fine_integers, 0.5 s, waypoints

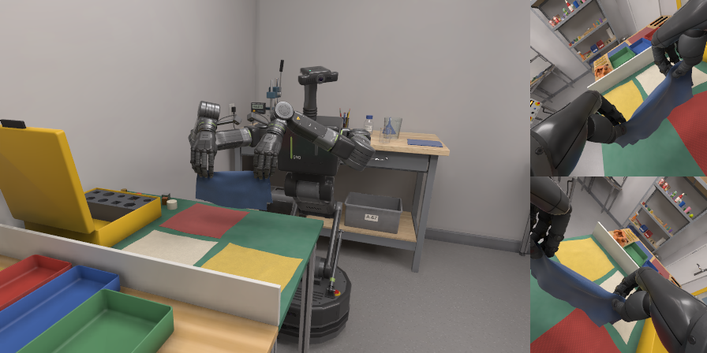R 645 -209 998, 6 3 -100, 94 32 7, 1, tips 16 44 122, 21 58 125, 5 60 124, -13 56 122, -27 57 109. L 597 -54 999, 6 -13 -99, -100 -2 -6, 0, tips 15 -38 125, 21 -53 126, 4 -52 126, -13 -47 121, -27 -49 109. Base. Camera 1589 303 1307, -91 -31 -29, -33 95 2
64458,-20869,99767,18081,25334,977,70,1632,4358,12197,2106,5814,12525,456,6043,12388,-1299,5574,12210,-2728,5704,10938,59696,-5412,99898,22032,-21633,2111,0,1509,-3772,12531,2077,-5262,12625,387,-5232,12595,-1253,-4674,12120,-2718,-4927,10881,0,0,0

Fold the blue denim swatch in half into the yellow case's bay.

66433,-23345,100973,17594,25538,954,0,1709,5563,11691,2035,4723,12128,462,5797,12287,-1294,5606,12192,-2721,5700,10939,60662,-8027,100975,22455,-21220,2306,0,1729,-6187,11596,1955,-3787,12047,459,-4490,12269,-1248,-4734,12155,-2706,-4925,10881,5,15,-2
